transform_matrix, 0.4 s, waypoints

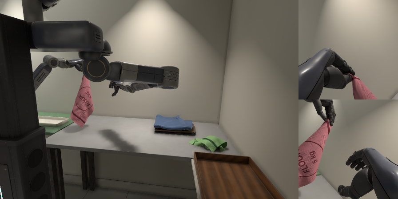R 531 -98 1078, 41 61 -68, 58 40 71, 54, tips 15 12 124, 21 81 125, 4 82 125, -13 82 122, -28 84 109. L 565 103 1202, 64 -30 -71, -64 30 -71, 0, tips 14 -42 124, 22 -49 125, 6 -48 126, -13 -47 122, -28 -49 109. Base. Camera -549 -515 1259, 97 14 -21, 15 -99 2
right matrix: -0.707 0.577 0.409 0.531 0.683 0.405 0.608 -0.098 0.186 0.709 -0.680 1.078; gripper: 0.054; thumb: 0.015 0.012 0.124; index: 0.021 0.081 0.125; middle: 0.004 0.082 0.125; ring: -0.013 0.082 0.122; little: -0.028 0.084 0.109
left matrix: -0.421 -0.639 0.644 0.565 -0.907 0.299 -0.296 0.103 -0.003 -0.709 -0.706 1.202; gripper: 0.000; thumb: 0.014 -0.042 0.124; index: 0.022 -0.049 0.125; middle: 0.006 -0.048 0.126; ring: -0.013 -0.047 0.122; little: -0.028 -0.049 0.109
base: 0.000 0.000 0.000

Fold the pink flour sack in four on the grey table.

right matrix: -0.708 0.577 0.408 0.510 0.682 0.407 0.608 -0.098 0.185 0.708 -0.681 1.057; gripper: 0.058; thumb: 0.015 0.011 0.124; index: 0.021 0.083 0.125; middle: 0.004 0.084 0.125; ring: -0.013 0.084 0.122; little: -0.028 0.086 0.109
left matrix: -0.420 -0.640 0.643 0.566 -0.907 0.298 -0.296 0.103 -0.002 -0.708 -0.706 1.201; thumb: 0.020 -0.078 0.103; index: 0.018 -0.027 0.114; middle: 0.005 -0.037 0.119
